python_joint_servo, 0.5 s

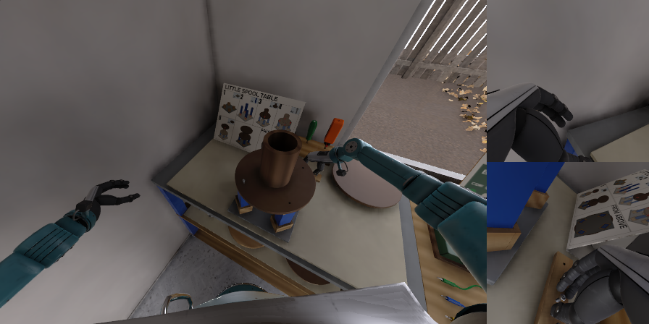R joints 50 46 -55 58 93 -46 -49, 558 -359 44, 0 0 -100, 76 65 0, 16, tips 15 31 125, 24 63 125, 6 63 125. L joints -19 56 -2 120 4 -31 118, 457 344 156, 58 -58 -57, -71 -71 0, 57, tips 15 -11 124, 21 -83 125, 4 -83 125. Torso joints 371. Base. Head -6 48. Camera 126 -8 626, 66 -7 -74, -10 -99 0
right.servo_j([0.871, 0.803, -0.959, 1.013, 1.626, -0.810, -0.862])
right.gripper.move(0.016)
right.move_thumb(0.015, 0.031, 0.125)
right.move_index(0.024, 0.063, 0.125)
right.move_middle(0.006, 0.063, 0.125)
left.servo_j([-0.331, 0.975, -0.033, 2.102, 0.076, -0.538, 2.063])
left.gripper.move(0.057)
left.move_thumb(0.015, -0.011, 0.124)
left.move_index(0.021, -0.083, 0.125)
left.move_middle(0.004, -0.083, 0.125)
torso.move(0.371)
base.move(0.000, 0.000, 0.000)
head.move(-0.100, 0.840)

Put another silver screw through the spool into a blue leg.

right.servo_j([0.871, 0.803, -0.959, 1.015, 1.624, -0.809, -0.859])
right.gripper.move(0.003)
right.move_thumb(0.015, 0.040, 0.125)
right.move_index(0.024, 0.055, 0.126)
right.move_middle(0.006, 0.056, 0.125)
left.move_thumb(0.016, -0.010, 0.124)
left.move_index(0.021, -0.082, 0.125)
head.move(-0.098, 0.840)
